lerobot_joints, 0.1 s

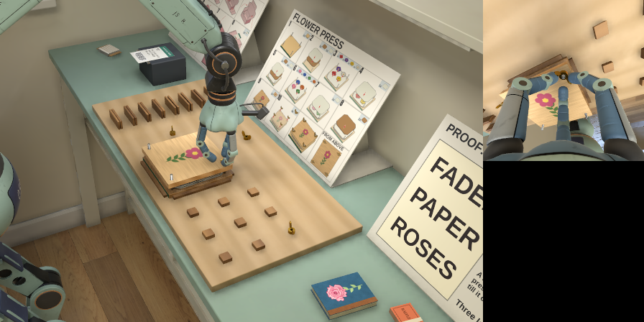R joints 12 38 93 3 42 125, 517 -108 879, 0 1 -100, -74 -67 0, 19, tips 0 -18 147, 15 9 147, -16 8 147. Torso joints 283. Base. Camera 161 -1090 1632, 31 75 -59, 93 -36 3
{"j1.pos": 11.5, "j2.pos": 38.4, "j3.pos": 92.9, "j4.pos": 2.7, "j5.pos": 41.7, "j6.pos": 124.6, "grip.pos": 14, "thumb_x.pos": 0.0, "thumb_y.pos": -18.0, "thumb_z.pos": 146.6, "index_x.pos": 14.8, "index_y.pos": 9.2, "index_z.pos": 146.7, "middle_x.pos": -15.6, "middle_y.pos": 8.4, "middle_z.pos": 147.1, "t1.pos": 283.0, "forward.pos": 0.0, "left.pos": 0.0, "turn_left.pos": 0.0}

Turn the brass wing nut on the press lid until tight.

{"j1.pos": 11.2, "j2.pos": 38.4, "j3.pos": 92.6, "j4.pos": 2.8, "j5.pos": 41.7, "j6.pos": 152.5, "grip.pos": 13, "thumb_x.pos": 0.0, "thumb_y.pos": -18.0, "thumb_z.pos": 146.2, "index_x.pos": 13.8, "index_y.pos": 9.2, "index_z.pos": 146.7, "middle_x.pos": -15.4, "middle_y.pos": 8.4, "middle_z.pos": 147.1, "t1.pos": 283.0, "forward.pos": -0.2, "left.pos": -0.1, "turn_left.pos": 0.0}
